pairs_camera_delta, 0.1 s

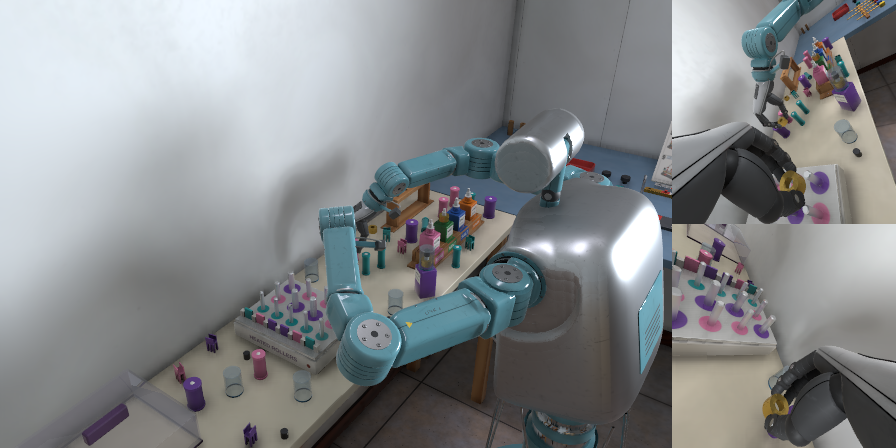R 40 67 1627, 2 86 51, -100 3 -1, 19, tips 14 29 124, 24 63 125, 6 63 125. L 22 114 1372, 2 86 51, 0 51 -86, 19, tips 15 -28 124, 23 -62 125, 6 -62 125. Base. Camera 1784, -2 -86 -50

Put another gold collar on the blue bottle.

R: position x=+46 y=-27 z=+20 rotation rx=-0.6 ry=-12.2 rz=-7.6 grip=-15 thumb thumb_x=+3 thumb_y=+22 thumb_z=-7 index index_x=-3 index_y=-13 index_z=-4 middle middle_x=+0 middle_y=-10 middle_z=-4 | L: position x=+0 y=+0 z=+0 rotation rx=-0.1 ry=+0.0 rz=+0.0 grip=-15 thumb thumb_x=+2 thumb_y=-21 thumb_z=-6 index index_x=-2 index_y=+11 index_z=-3 middle middle_x=+0 middle_y=+10 middle_z=-4 | base forward=+0 left=+0 turn_left=+0.0
